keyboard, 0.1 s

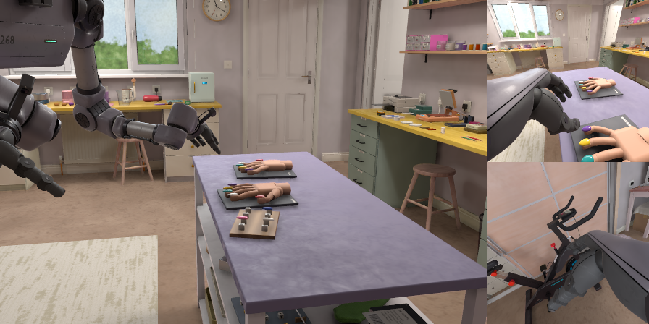R -293 194 544, 71 62 -35, -48 5 -88, 96, tips 15 -12 123, 26 105 124, 5 106 125, -16 106 122, -40 102 103. L -92 310 1446, 52 79 32, 26 21 -94, 45, tips 15 -17 125, 23 -77 125, 5 -77 125, -11 -40 66, -27 -38 59. Base. Camera 489, 0 24 97, 100 0 0

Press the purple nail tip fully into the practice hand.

esc
